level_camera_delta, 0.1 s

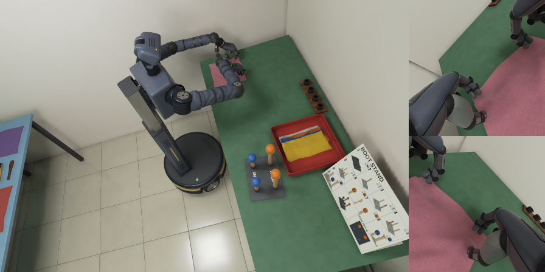R -66 1454 1364, 1 100 -1, 93 0 38, 33, tips 15 24 124, 24 71 125, 6 71 125, -10 40 66, -21 39 60. L -97 1453 1543, 0 100 0, -100 0 3, 32, tips 14 -23 124, 23 -71 125, 6 -71 125, -9 -39 65, -21 -38 58. Base. Camera 1489, -18 84 51, 98 21 0

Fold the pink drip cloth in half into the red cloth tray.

R498499499500500500501t500498500i500501500m500500500r500500500l500500500 L498499499500500500502t501502500i500499500m500500500r500499501l500499501 B500500500
